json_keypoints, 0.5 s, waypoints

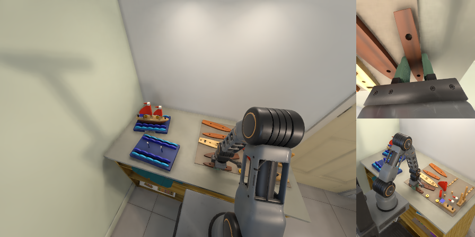R 382 41 824, 0 0 -100, -100 -7 0, 29. Base. Camera 18 189 1556, 67 19 -71, 27 -96 0
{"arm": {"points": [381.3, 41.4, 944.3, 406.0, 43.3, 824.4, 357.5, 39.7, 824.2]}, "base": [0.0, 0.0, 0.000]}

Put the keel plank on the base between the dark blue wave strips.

{"arm": {"points": [381.6, 86.2, 990.3, 390.3, 90.5, 870.3, 372.2, 81.7, 870.4]}}
